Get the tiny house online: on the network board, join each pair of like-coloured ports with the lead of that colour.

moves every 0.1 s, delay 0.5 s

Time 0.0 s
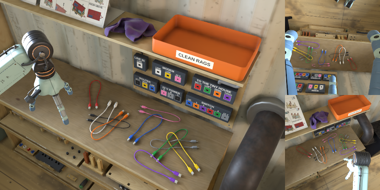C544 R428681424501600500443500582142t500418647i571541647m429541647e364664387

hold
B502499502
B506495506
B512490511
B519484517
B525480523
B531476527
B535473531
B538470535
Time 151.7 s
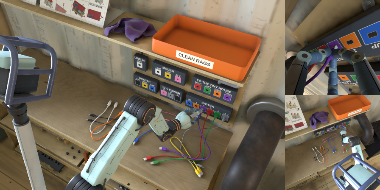C544 R580787516581503558477410537006t500489646i505503644m488508647e501711447

R503500504t500509496i495497497
hold
R504501504t500508496
hold
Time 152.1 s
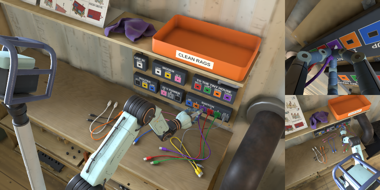C544 R580787516581504558477410537005t500489646i505503644m487508647e501711447

hold
Rt500509496m516490491
R502501503501499500500t500510495i493496496m517489489
R500501503502499500500
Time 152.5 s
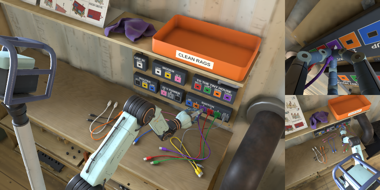C544 R580787516581504558477410537005t500489646i505503643m487508647e501711447

R500501503503499501500
R501501503503499501500
R502500503502499500500
R502499503
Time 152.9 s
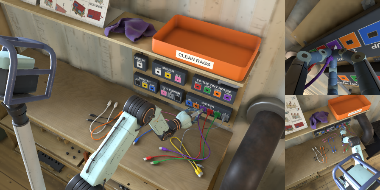C544 R580787516581503558477410537005t500489645i505503643m488508646e501711447

hold
R503499502
R503500502
R503501502
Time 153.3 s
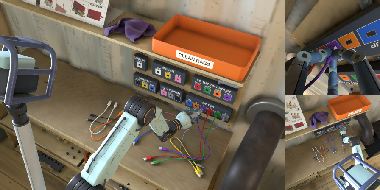C544 R580787516581502559478408533004t500489645i505503643m488508646e501711447

R502501503
R502501503
R502500503
hold
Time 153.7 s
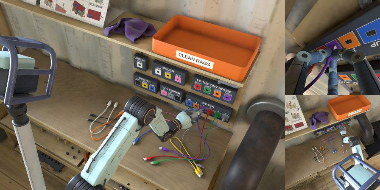C544 R580787516580502559478408533004t500489645i505503643m488508646e501711447

R502499503
hold
hold
R501500501
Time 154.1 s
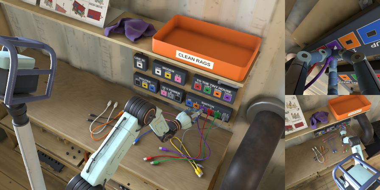C544 R580788516580502559478408533004t500489645i505503643m488508646e502712447

R500500500
R501499499501499499500
hold
R501499500500499499500t500509496i495497498m515489491
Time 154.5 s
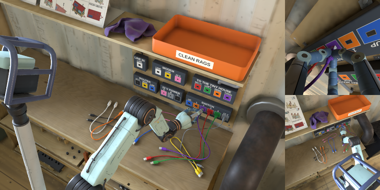C544 R580787516581502559478408533004t500489645i505503643m488508646e501712447

R501499501t500507497i497498499m513491493
hold
R501500502t500508496
R502500502t500510495i495498497m514490491
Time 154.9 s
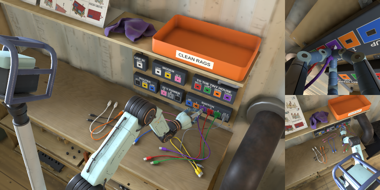C544 R580787516580501560477408532005t500489646i505503643m488508646e502712447

R502500502t500509496i496499498m512490492
Rt500510495i495498497m513489491
R501500502t500511494i494497496m515488490
R502500503t500512494i492496496m517488489
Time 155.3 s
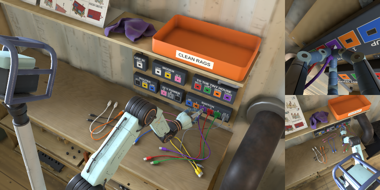C544 R580787516580500560476408532005t500489646i505503644m488508647e502712446

hold
R502499503
R502500504
R502500503
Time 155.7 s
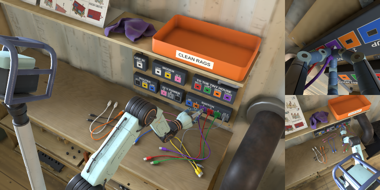C544 R581787517580500560476408532005t500489646i505503644m488508647e502712447

hold
hold
Rt500506497i496498498m509493495
R501500503t500501500i499500500m501500500
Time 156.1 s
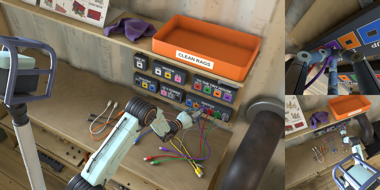C544 R581787517580500560476408532004t500489646i505502644m488508646e502712447

Rt500498500i502501500m498501500
R501501501500498500500t500496500i504502500m497502500
R501501495500492500500t500494499i509505501m495502499
R501501489500485500500t500494500i509506502m495502500
R500501486501482499500t500496500i507505502m497500500
R499502486501482499500t500499501i505503502m500499501
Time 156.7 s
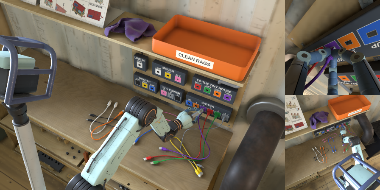C544 R581787517580500560476408532005t500488646i505502644m488508647e502713447

R499502492500489500500m501499500
hold
R499500500500499500500
hold
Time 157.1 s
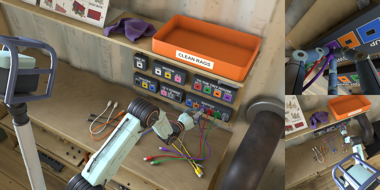C544 R581787516572500569472409529018t500482646i511506645m483511646e506712443

hold
R502499499t500506500i496498500m504497500
R502498498
R501498499t500506500i496498500m504497500
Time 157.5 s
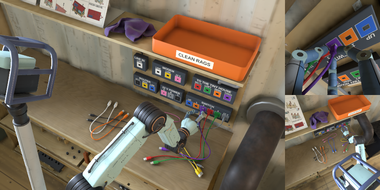C544 R580788513560499580467409524022t500481647i516509646m483510647e511712438

Rt500506500i496497500m505497500
Rt500506500i496497500m505498500
Rt500506500i496497500m505498500
R500499501t500501500i495498500m505497500
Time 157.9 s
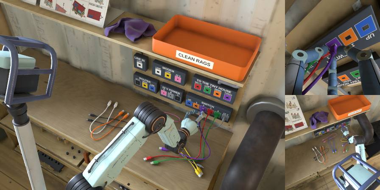C544 R580788512560499580467409524020t500482647i516509647m484509647e511712438

R500499502t500500499i495497499m501499499
R500499503i494497499
R501500504i493497499
R503500506
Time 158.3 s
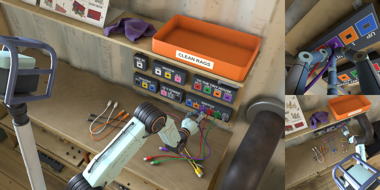C544 R581787512560499580467409524007t500490647i511506647m489506647e511711438

R504500507i494497499
R506499508i495498500m503500499
R508500509t500511494i489494493m514493492
R509500509t500514493i488494491m517491490
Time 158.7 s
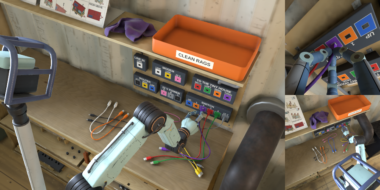C544 R580787512559499580467409524005t500490647i508504647m489505647e511711438

R510500511t500509496i494497496m510494495
R510500512t500507497i496498498m507495496
R512500510
R512500510
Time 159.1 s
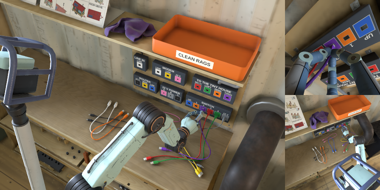C544 R580787514559499581467409524001t500489647i502500646m488506647e511712438

hold
R512500510
hold
R511500509i494497498
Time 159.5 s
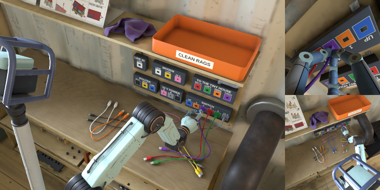C544 R580787515559499580467409524000t500490647i503501644m492507646e511712439

R506500505t500502498i499500500m502496498
R501500501500500500500t500494500i509506502m494500500
R500500499t500488500i515510502m489503500
R499500497t500488500i515509502m488504501
R493499490t500492500m491504501
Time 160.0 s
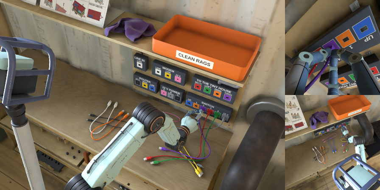C544 R580787515559500581467409524000t500490647i503501644m492508646e511712439

R487497482m496502500
R481497475499498501500m499501500
R479498471497496504500
R481498474492491509500m501500500
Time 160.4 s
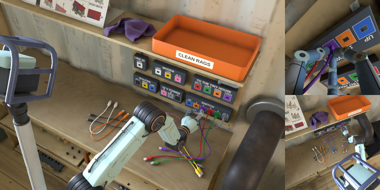C544 R580787515559500581467409524016t500482647i512507646m486508646e510712439

R484499478488487514500
R487500482486485516500
R489501484486484517500
R491501486486484516500
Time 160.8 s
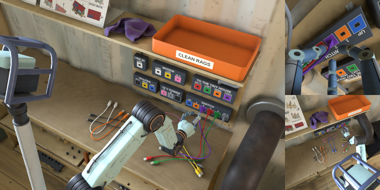C544 R574786506558502582468408524029t500477646i519511647m480511646e509707436

R493501487486485515500
R494502488486486515500
R494503489486487515500
R494503490486486515500
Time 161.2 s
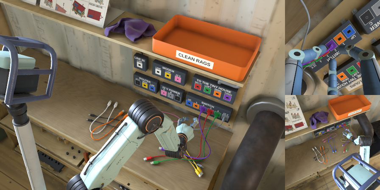C544 R566787497539526588481408536029t500477646i519511647m481511646e507695425

R494504491486485515500
R493505491486485516500
R493506490485485517500
R493507490485484517500
